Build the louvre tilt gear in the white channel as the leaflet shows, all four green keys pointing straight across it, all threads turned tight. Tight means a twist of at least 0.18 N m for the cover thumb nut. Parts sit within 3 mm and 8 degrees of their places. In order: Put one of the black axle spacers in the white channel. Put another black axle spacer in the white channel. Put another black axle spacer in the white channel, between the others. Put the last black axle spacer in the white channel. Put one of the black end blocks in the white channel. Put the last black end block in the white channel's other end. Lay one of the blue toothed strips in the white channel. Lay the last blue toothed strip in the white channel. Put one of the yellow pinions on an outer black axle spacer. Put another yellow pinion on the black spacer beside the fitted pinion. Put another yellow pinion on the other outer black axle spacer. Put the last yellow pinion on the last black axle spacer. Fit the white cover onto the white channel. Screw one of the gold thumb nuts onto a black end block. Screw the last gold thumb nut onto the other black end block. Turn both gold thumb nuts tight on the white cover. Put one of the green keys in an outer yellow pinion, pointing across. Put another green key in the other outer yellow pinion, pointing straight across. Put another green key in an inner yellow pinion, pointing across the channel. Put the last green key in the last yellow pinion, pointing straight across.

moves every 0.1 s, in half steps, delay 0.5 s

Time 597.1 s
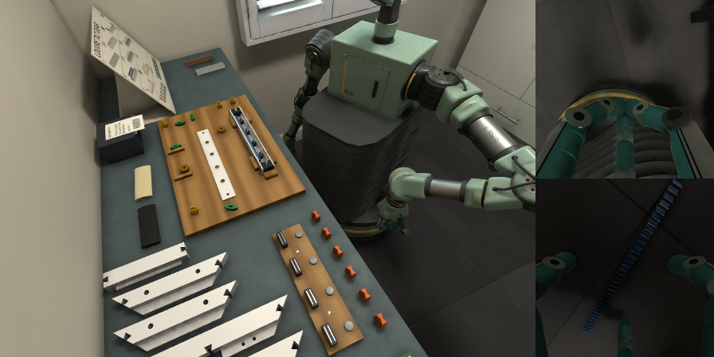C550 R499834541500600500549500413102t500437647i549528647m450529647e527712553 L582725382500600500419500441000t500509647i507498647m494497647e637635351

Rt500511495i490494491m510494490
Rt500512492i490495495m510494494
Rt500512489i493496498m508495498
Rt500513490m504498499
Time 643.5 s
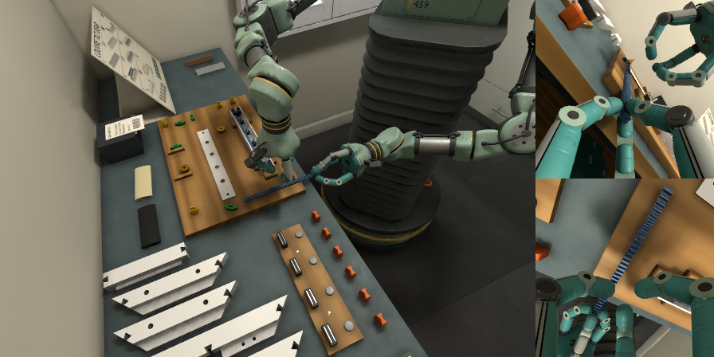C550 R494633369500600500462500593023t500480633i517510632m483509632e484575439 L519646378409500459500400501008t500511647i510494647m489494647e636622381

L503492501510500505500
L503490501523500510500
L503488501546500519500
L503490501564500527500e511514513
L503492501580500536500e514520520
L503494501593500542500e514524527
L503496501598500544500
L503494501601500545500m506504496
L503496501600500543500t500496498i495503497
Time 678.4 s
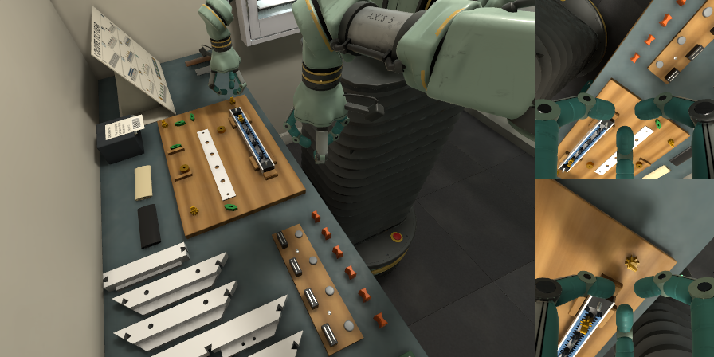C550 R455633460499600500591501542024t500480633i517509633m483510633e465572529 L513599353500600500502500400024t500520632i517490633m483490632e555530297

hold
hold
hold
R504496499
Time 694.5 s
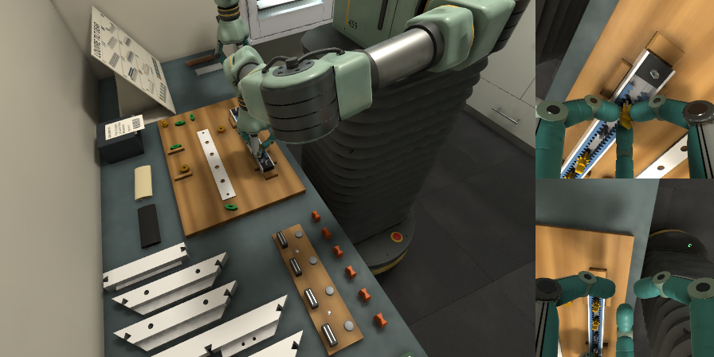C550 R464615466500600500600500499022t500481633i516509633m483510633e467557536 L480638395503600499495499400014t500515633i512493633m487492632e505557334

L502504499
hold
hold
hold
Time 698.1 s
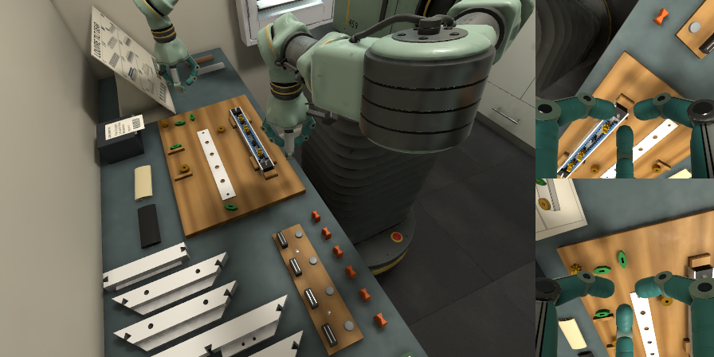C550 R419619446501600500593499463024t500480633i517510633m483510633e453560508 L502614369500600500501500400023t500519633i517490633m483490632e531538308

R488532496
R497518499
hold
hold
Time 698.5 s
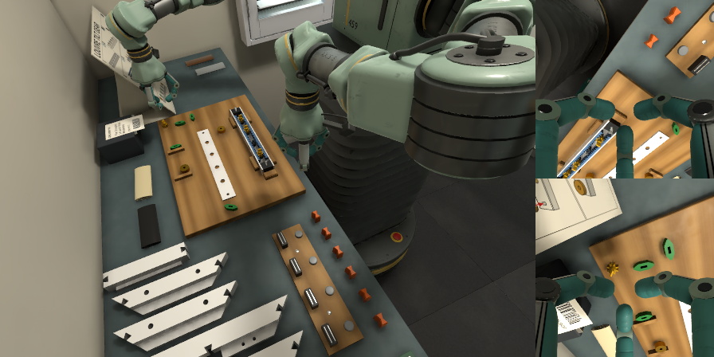C550 R403627438501600500587499451024t500480633i517510633m483510633e450565492 L507615363500600500502500400023t500519633i517490633m483490632e539539302

hold
hold
hold
L501498502
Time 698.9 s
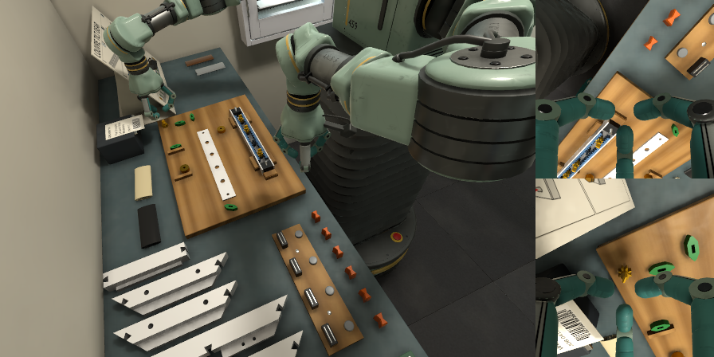C550 R400633437500600500586500449024t500480633i517510633m483510633e450569487 L507615362500600500502500400023t500519633i517490633m483490632e539539302

hold
R503496503
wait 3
R502512499
R501528497
R503542497
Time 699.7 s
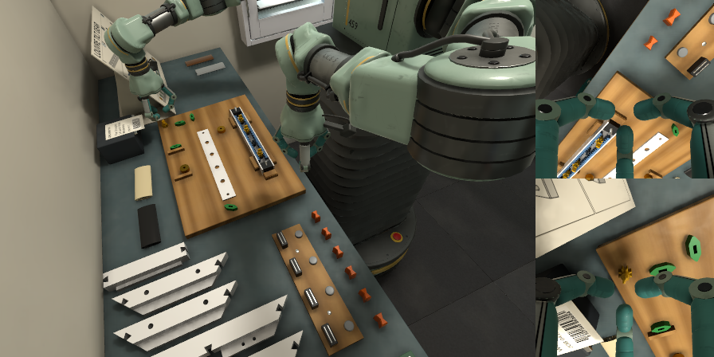C550 R400634437500600500586500449024t500480633i517510633m483510633e450569487 L507615362500600500502500400023t500519633i517490633m483490632e539539302

R503546497
R504540499
R503532501
R503520503
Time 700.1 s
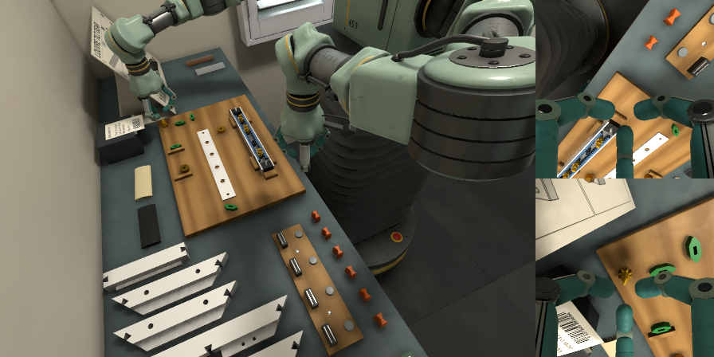C550 R400635437500600500586500449024t500480633i517510633m483510633e450569487 L507615362500600500502500400023t500519633i517490633m483490632e539539302

R503512501
hold
hold
hold
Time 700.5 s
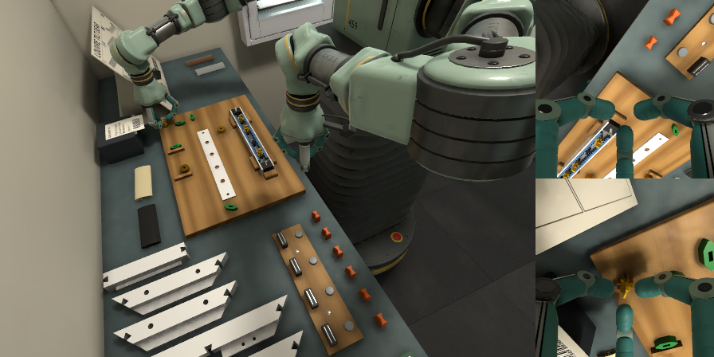C550 R400642436500600500586500449024t500480633i517510633m483510633e450573485 L507615362500600500502500400023t500519633i517490633m483490632e539539302

hold
R503500501t500506500i495497500m505497500
hold
R504500500m505497500
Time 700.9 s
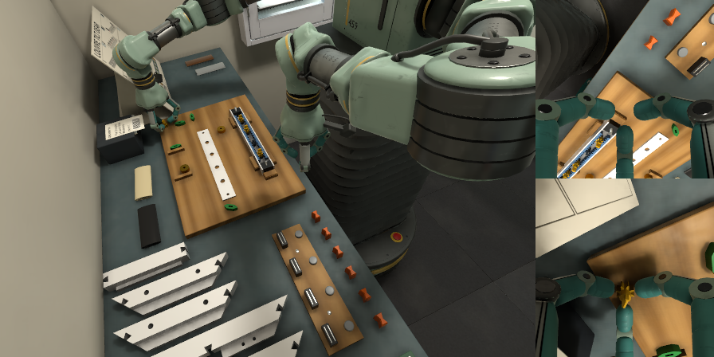C550 R400644437500600500586500449024t500480633i517510633m483510633e451575485 L507615362500600500502500400023t500519633i517490633m483490632e539539302

Rt500504499i495497499m505497499
Rt500504499i495497499m505497499
R503498503t500501499i497499498m503499498
Rt500502497i496498496m505498496
R503498501
R508486499498502501500
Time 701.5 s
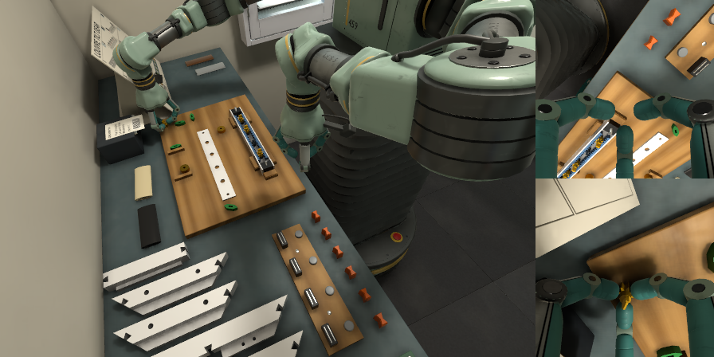C550 R400645437500600500586500449015t500485633i514508633m486508633e451575485 L507615362500600500502500400023t500519633i517490633m483490632e539539302

R518472495498504501500
R542462486500512500500
R568462476500520500500
R599464462500530500500
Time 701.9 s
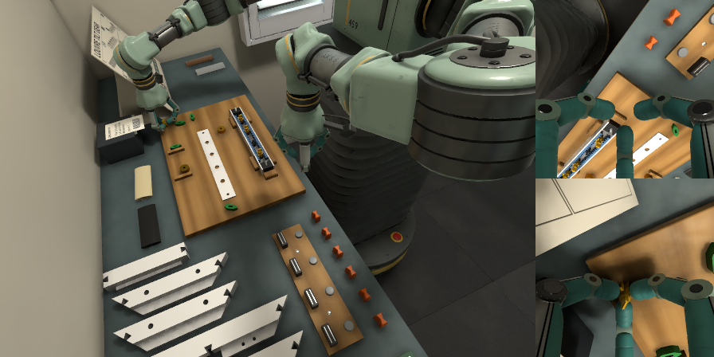C550 R400645437500600500586500449013t500485633i513507633m487507634e451575485 L507615362500600500502500400023t500519633i517490633m483490632e539539302

R622470454500538500500
R640476447500544500500
R651480442499548498500
R659484440499550498500
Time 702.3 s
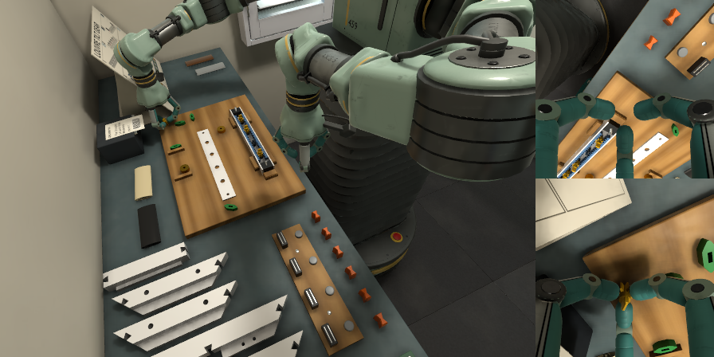C550 R402642436500600500585500447014t500485632i513507633m487507633e451574487 L507615362500600500502500400023t500519633i517490633m483490632e539539302

R661486441499550498500
R661490441499550498500
R656494443499548498500
R644496445499546498500
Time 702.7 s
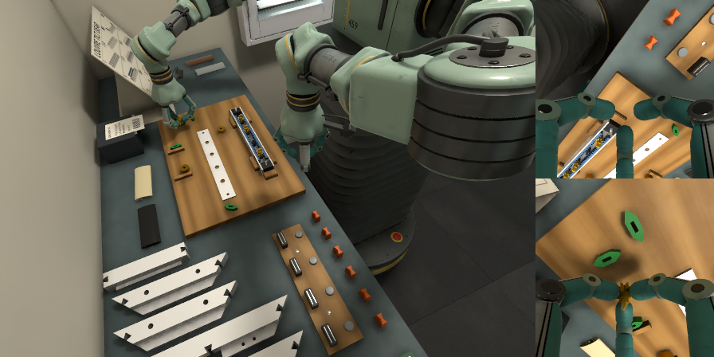C550 R416638430499600500576501435014t500485632i513507633m487507633e450571492 L507615362500600500502500400023t500519633i517490633m483490632e539539302

R630500453501542497500
R609500461499536498500
R590504468499528498500
R568506476499522498500
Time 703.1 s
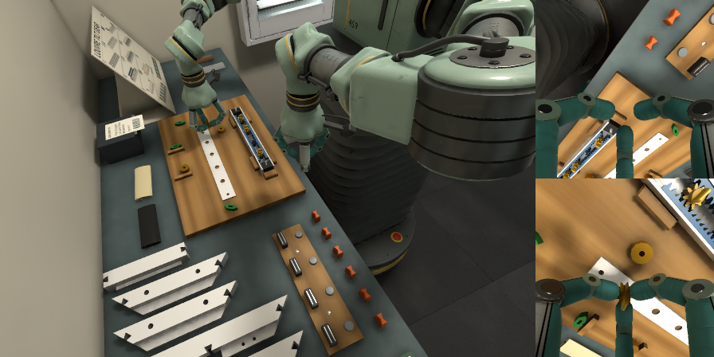C550 R444635420499600500553500415014t500485632i513507633m487507633e450567489 L507615362500600500502500400023t500519633i517490633m483490632e539539302

R549506483499516498500
R531504490
hold
hold
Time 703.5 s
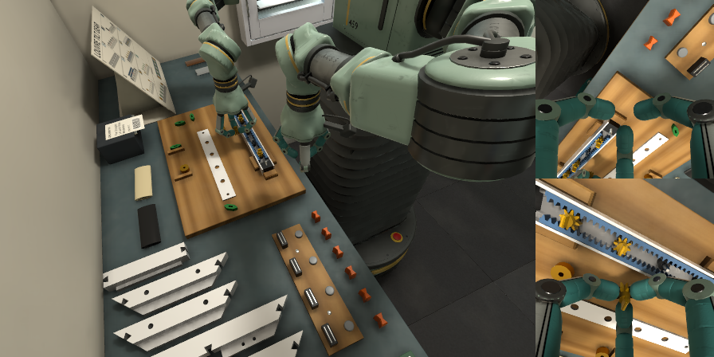C550 R465636411499600500532500405014t500485632i513507633m487507633e449565479 L507615362500600500502500400023t500519633i517490633m483490632e539539302

hold
R503498501
hold
hold
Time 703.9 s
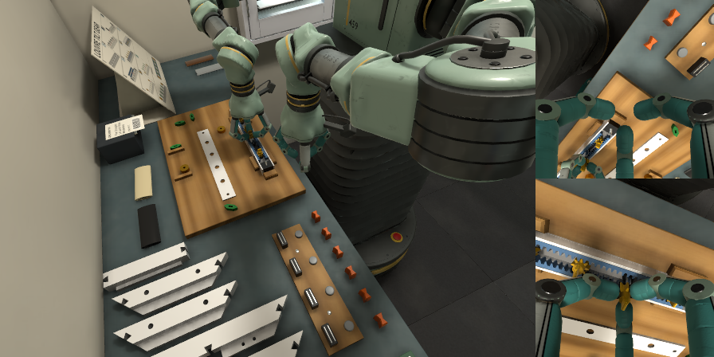C550 R474637408500600500522500402014t500485632i513507633m487507633e449565472 L507615362500600500502500400023t500519633i517490633m483490632e539539302

R501502502497502503500
R501506502491506505500t500502500i496497498m506498496
R501508502
R501510502
R501510502
R503512501
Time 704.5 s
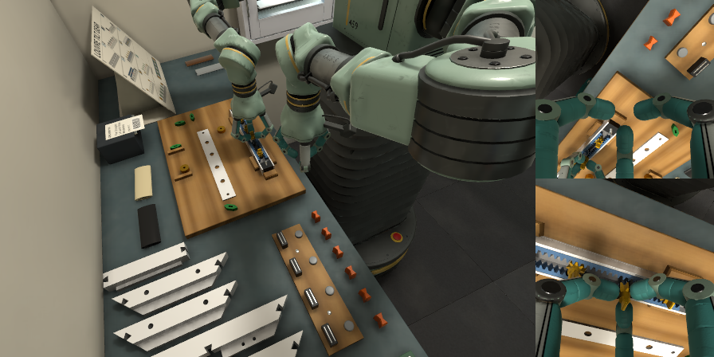C550 R475637408500600500521500402014t500485632i513507633m487507633e449565472 L507615362500600500502500400023t500519633i517490633m483490632e539539302

R501512502
R501510502t500503498m504497497
R501506502
hold
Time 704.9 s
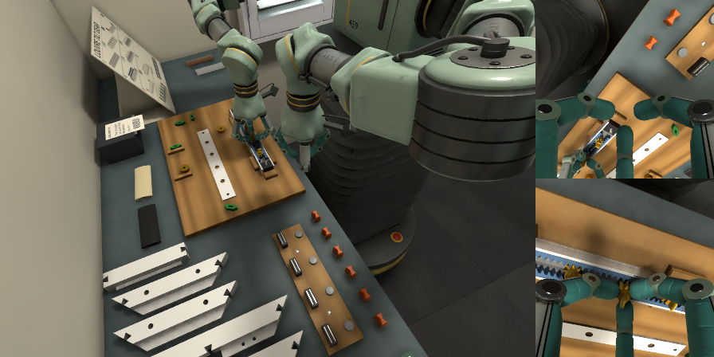C550 R475639407498600496519496402014t500485633i513507633m488507633e449567473 L507615362500600500502500400023t500519633i517490633m483490632e539539302

hold
hold
Rt500501499i498499499m502499499
Rt500501500i499500500m501500500
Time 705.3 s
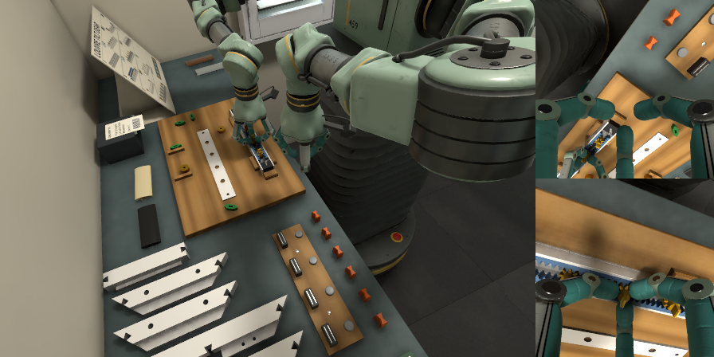C550 R475641407498600496519496402014t500485633i513507633m488507633e449568473 L507615362500600500502500400023t500519633i517490633m483490632e539539302

Rt500498500i501501500m499501500
Rt500497500i503502500m497502500
Rt500495500i504502500m496502500
hold
Ri503502501
Rt500498501i503502501
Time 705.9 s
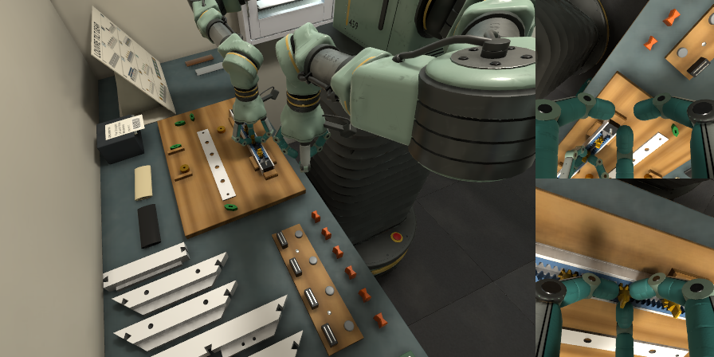C550 R475641407498600496519496402014t500485633i513507633m488507633e449569473 L507615362500600500502500400023t500519633i517490633m483490632e539539302

R503490501
R503476501t500498501
R503464501502500499500t500499500
R502458499506500498500t500501500i499500500
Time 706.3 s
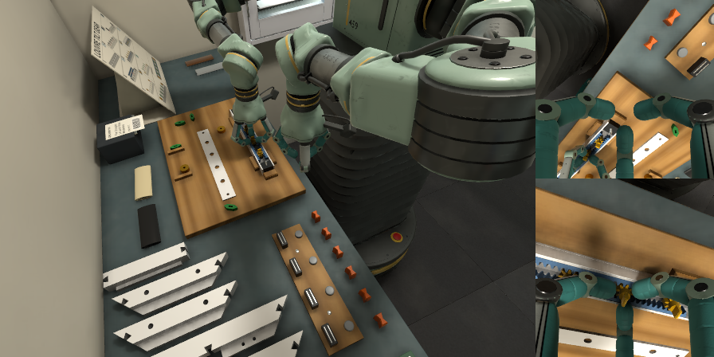C550 R475641407498600496519496402020t500481633i515508632m485509633e449569473 L507615362500600500502500400023t500519633i517490633m483490632e539539302

R500464500507500497500t500502499
R500476500
hold
R503494501502500499500
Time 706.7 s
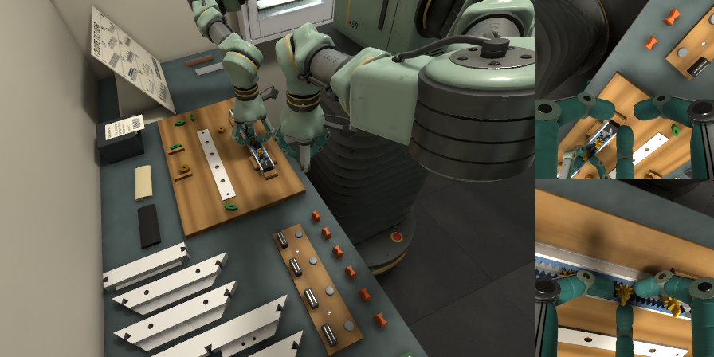C550 R475641408498600496519496402024t500479634i518510633m484509633e449568473 L507615362500600500502500400023t500519633i517490633m483490632e539539302

hold
hold
hold
R496492500500488500500t500492500i507504500m492505500
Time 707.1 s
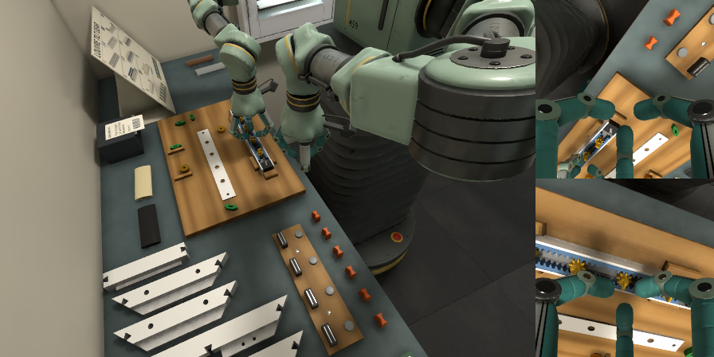C550 R475635407499600499519499402023t500480633i517510633m484509633e449562472 L507615362500600500502500400023t500519633i517490633m483490632e539539302

R488488496500476500500t500486502i513508503m486508503
R477488491500456500500t500487502
R470490488500440500500t500492502e501520504
R461494481500420500500
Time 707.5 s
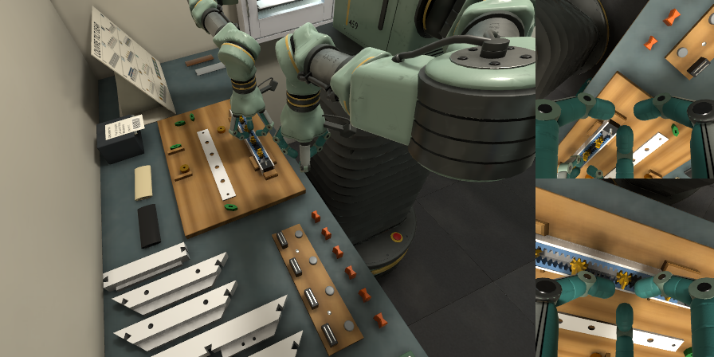C550 R475634407499600500519500402023t500480633i517510633m484509633e449562471 L507615362500600500502500400023t500519633i517490633m483490632e539539302

R453496477500404500500
R445500474500388500500i501500500
R441502473500378500500
R439506474500376500500
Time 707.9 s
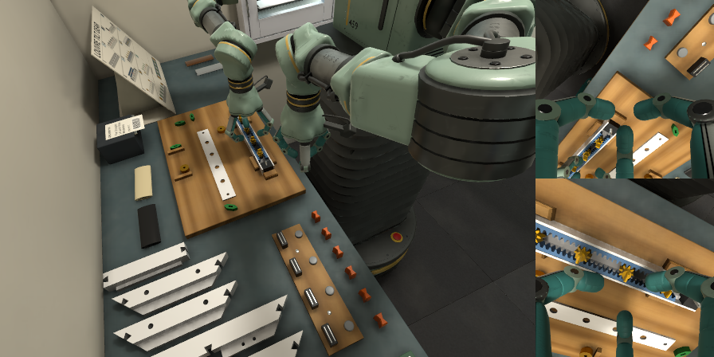C550 R473633406500600500533500406049t500468635i528516636m472516635e449562471 L507615362500600500502500400023t500519633i517490633m483490632e539539302

R441508473501378502500t500499501e511550483
R446512476501388502500
R451514478499398503500
R459516481498414501500
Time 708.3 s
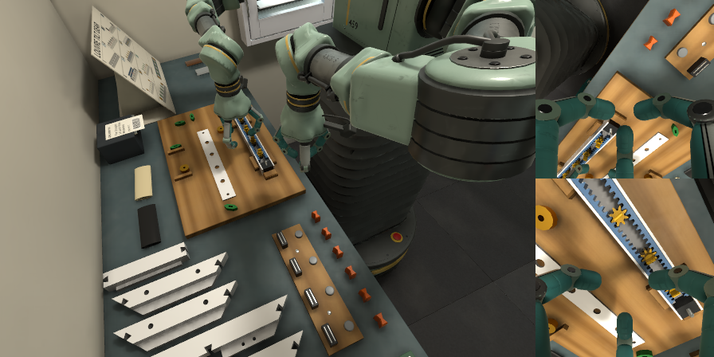C550 R465633402500600500576500435053t500466635i530517636m470517636e449566471 L507615362500600500502500400023t500519633i517490633m483490632e539539302

R466518485500428500500
R475520490500446500500
R483518494501462502500
R490514497
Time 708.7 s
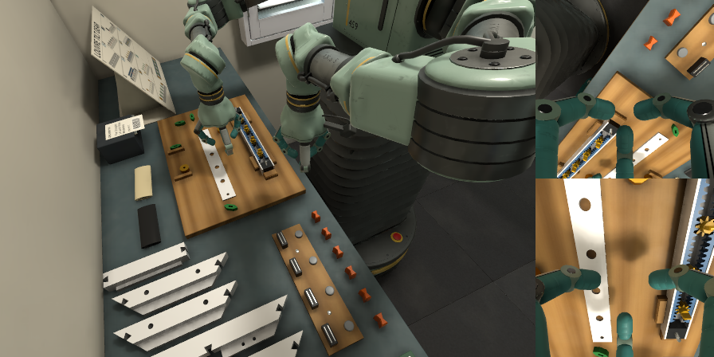C550 R455635398500600500600500494054t500465636i530517636m470517636e451573468 L507615362500600500502500400023t500519633i517490633m483490632e539539302

R496506500498490501500
R500500500498496501500
hold
hold
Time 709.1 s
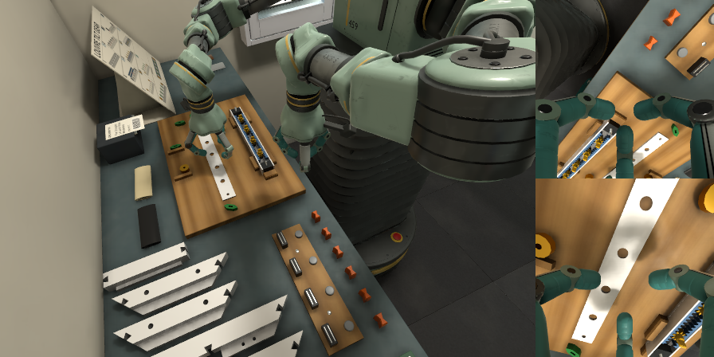C550 R450638395500600500595500532054t500465636i530517636m470517636e452578466 L507615362500600500502500400023t500519633i517490633m483490632e539539302

hold
R501508502
R501516502
R501524502
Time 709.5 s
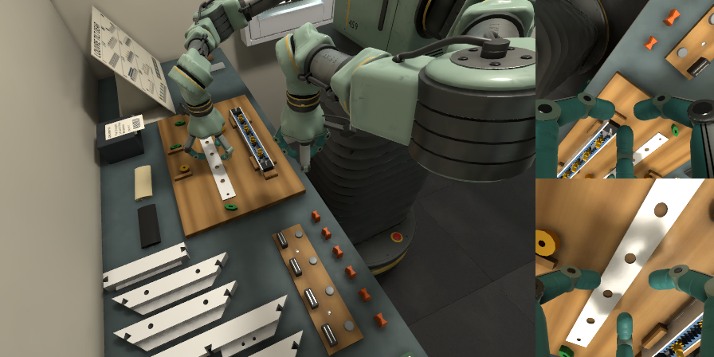C550 R449639395500600500592500539054t500465636i530517636m470517636e453580465 L507615362500600500502500400023t500519633i517490633m483490632e539539302

R501526502
R503522501
R503516501
R503510501
R501508502
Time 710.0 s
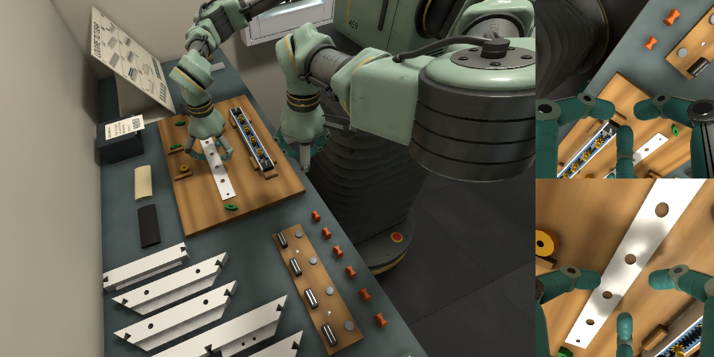C550 R449641395500600500592500539054t500465636i530517636m470517636e453581465 L507615362500600500502500400023t500519633i517490633m483490632e539539302

hold
hold
hold
R501502502t500505497i496498497m504498497
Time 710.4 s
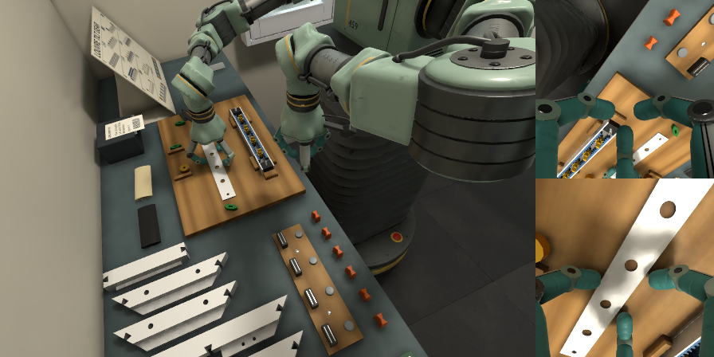C550 R449644395500600500592500539054t500465636i530517636m470517636e454584465 L507615362500600500502500400023t500519633i517490633m483490632e539539302

R501504502
Ri496498497
Rt500499501i497498499m503498499
Rt500497502i501500500
Rm505496499
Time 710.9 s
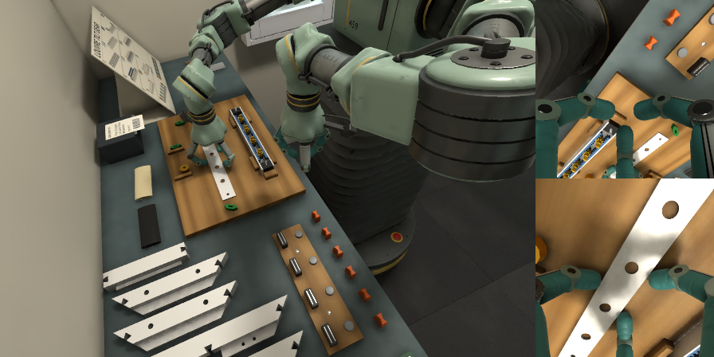C550 R449646395500600500592500539054t500465636i530517636m470517636e454585465 L507615362500600500502500400023t500519633i517490633m483490632e539539302

Rt500499500i499499499m501499499
Rt500503498i495497498m503498498
Rt500506497i492495496m504497497
Rt500505498i494496497
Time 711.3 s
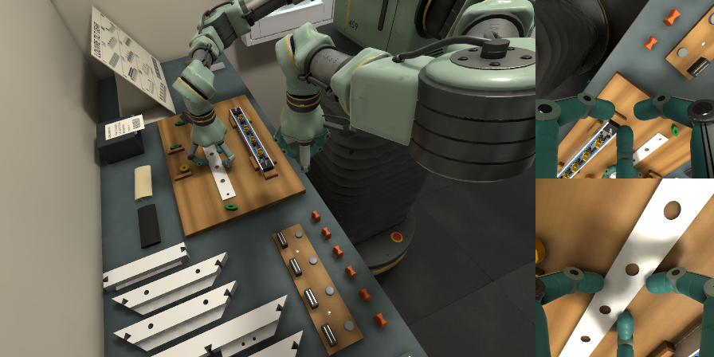C550 R449646395500600500592500539047t500469634i527516633m474516633e455585465 L507615362500600500502500400023t500519633i517490633m483490632e539539302

Ri497496498
Rm504496498
Rt500505498i497496498m504495498
Rt500506498i496495498m505495498
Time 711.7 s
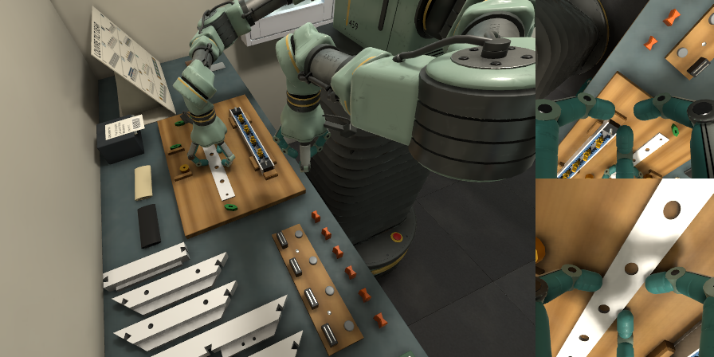C550 R449646395500600500592500539046t500467634i527515633m476515633e455585465 L507615362500600500502500400023t500519633i517490633m483490632e539539302

R503494501
R503488501
R503480501
R501474504
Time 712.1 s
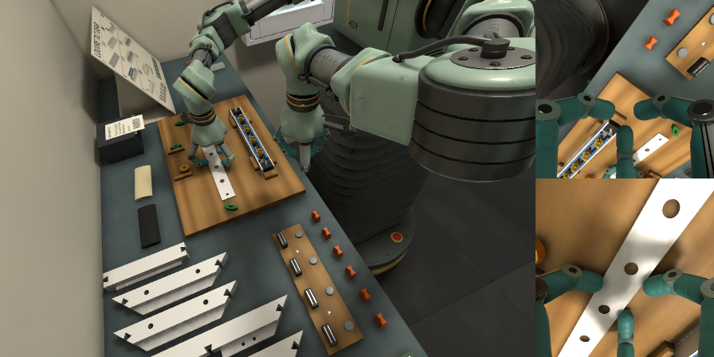C550 R449646395500600500592500539043t500468633i523515632m477515632e455585465 L507615362500600500502500400023t500519633i517490633m483490632e539539302

R505466507m503495498
R511462511
R527456520
R543452533t500506497i498494498m501495498
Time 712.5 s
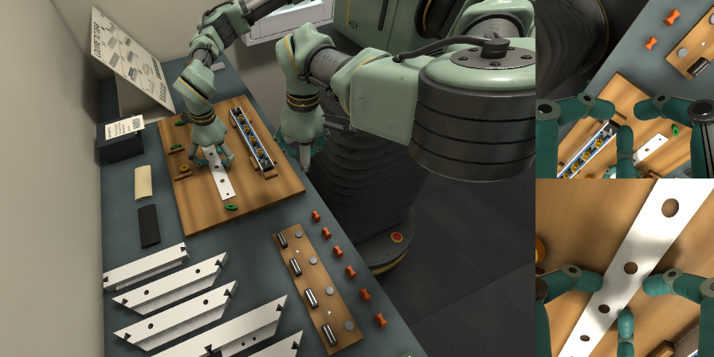C550 R449646395500600500592500539043t500468633i524514632m477515633e455585465 L507615362500600500502500400023t500519633i517490633m483490632e539539302

R563454549
R579460562
R586472570m500495499
R586480570e495490549
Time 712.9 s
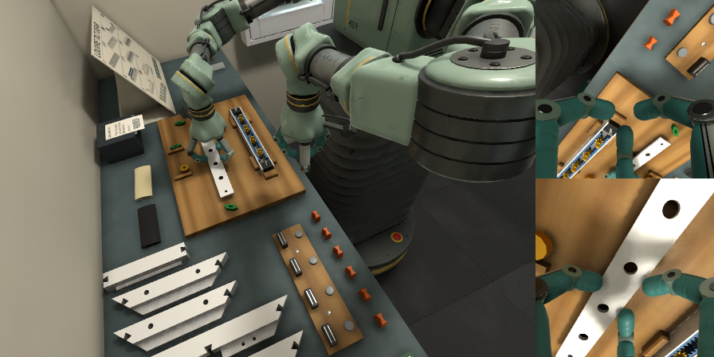C550 R449642395500600500592500539041t500467634i523514632m479514632e453582466 L507615362500600500502500400023t500519633i517490633m483490632e539539302

R577490563
R565498552
R549506539
R536508527
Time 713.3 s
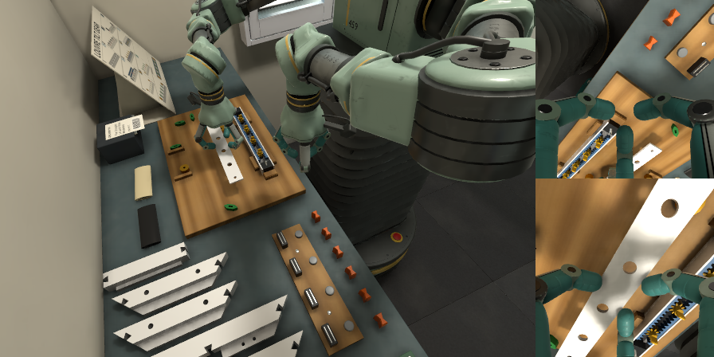C550 R456636400499600499592501539041t500467634i523513632m479513632e451576472 L507615362500600500502500400023t500519633i517490633m483490632e539539302

R522506517
hold
hold
R503498501
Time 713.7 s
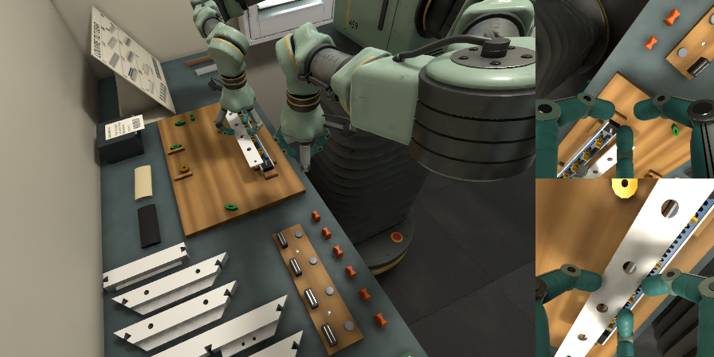C550 R470633411499600499592501539041t500466634i523513632m479513632e450575479 L507615362500600500502500400023t500519633i517490633m483490632e539539302

hold
Rm499496499
hold
R503502501498500505500
